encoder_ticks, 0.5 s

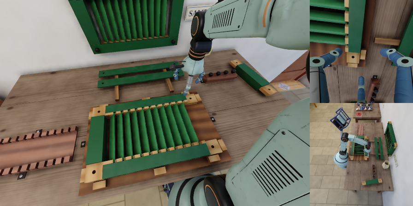R joints 5 1 106 2 62 18, 397 -28 109, 0 1 -100, 91 -40 0, 101, tips 0 -59 147, 50 29 146, -51 29 147. Torso joints 194. Base. Head -11 56. Camera 46 196 517, 55 -11 -83, -19 -98 0
2102,2057,3255,2070,2758,2255,101,0,-59,147,50,29,146,-51,29,147,194,0,0,2048,1921,2687

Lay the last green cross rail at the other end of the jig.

2296,2138,3161,2096,2783,1634,102,0,-59,147,51,29,146,-51,29,147,194,0,0,2048,1920,2687
